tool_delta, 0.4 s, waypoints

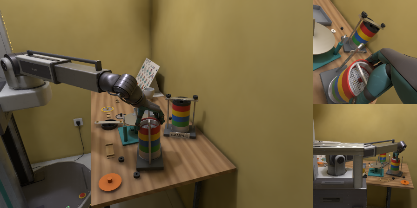R -31 411 716, 0 100 0, 80 0 61, 93, tips 15 -10 122, 21 101 120, 4 98 123, -13 95 119, -28 94 102. Base. Camera 1376, 0 40 91, 100 0 0

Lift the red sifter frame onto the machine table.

R501500471500500500487t500516503i500491503m500494500r500499500l500500501 B500500500
